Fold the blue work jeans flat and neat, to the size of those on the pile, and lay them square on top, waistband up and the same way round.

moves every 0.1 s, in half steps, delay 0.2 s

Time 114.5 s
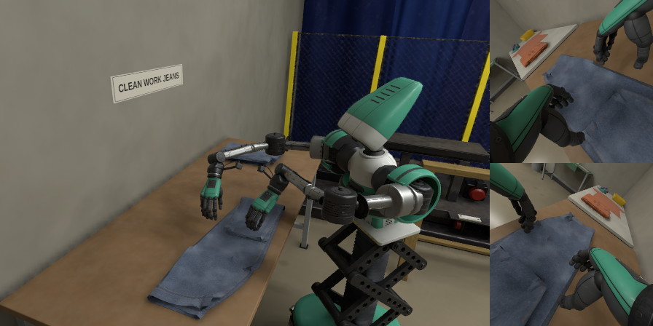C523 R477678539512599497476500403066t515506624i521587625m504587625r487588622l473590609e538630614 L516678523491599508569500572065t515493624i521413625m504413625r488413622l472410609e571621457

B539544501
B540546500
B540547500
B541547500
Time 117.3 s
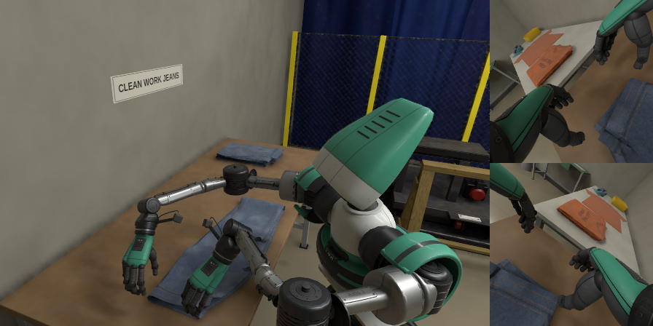C523 R436679444512599497477500403065t515507624i521587625m504587625r487587622l473589609e498631522 L475679428491599508569500573064t515493624i521414625m504413625r488413622l472410609e531622366

R512522514502494498500t500507500i500496500m500497500r500499500l499500500 L492520523502498498500t500502500i500499500
R512524514504492501500t500497500i499500500l500499500 L494522523
R512528514504492501500i500499500m500499500 L494526523502498498500
R512528514504490499500i500501500 L496528524
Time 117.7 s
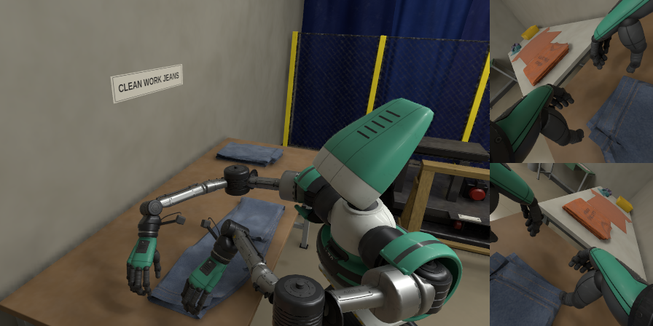C523 R438683447512599500481502402055t515514624i521583625m504584625r487584622l472587609e499632524 L473683433493599510568498573060t515490624i521415626m504415625r488414622l472412609e529624371

R508530511504490499500 L495530519504498499500
R507530507504492501500 L496530515
R505532505502496500500 L498532512502500498500
R505532505 L498532510
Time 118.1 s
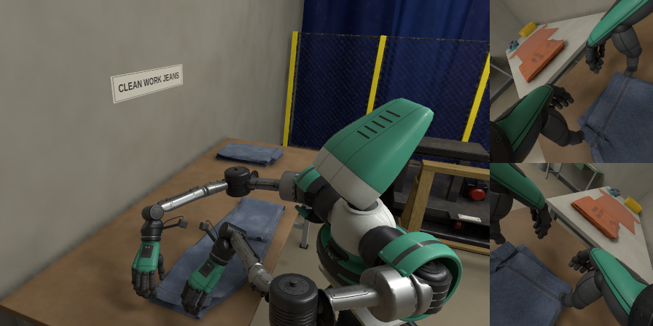C523 R440689450512599503488505401058t515511624i521583625m504583625r487584622l472585609e499635524 L472689438494599512567496574062t515491624i521415625m504415625r488414622l472412609e529628375

R503530505 L498532510
R503530505 L499532508e501532508
R501528504e500504498 L499530506e503538505
R502528502 L499528504e506536503
